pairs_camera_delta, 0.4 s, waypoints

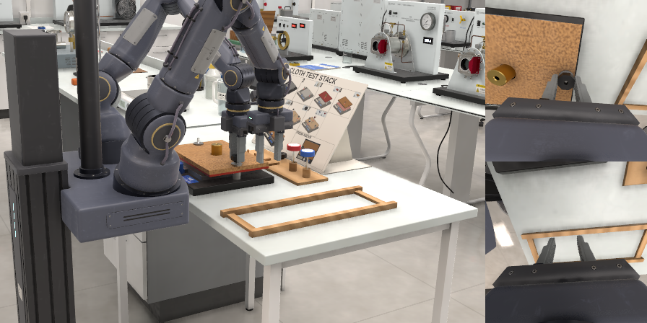R 67 -12 1680, -2 96 29, 87 -13 48, 42. L -16 -16 1829, -2 96 28, 50 26 -83, 31. Base. Camera 593, 2 -96 -28

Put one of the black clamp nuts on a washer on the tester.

R: position x=+0 y=+0 z=+0 rotation rx=+0.0 ry=+0.0 rz=-0.1 | L: position x=+0 y=-4 z=+0 grip=+11
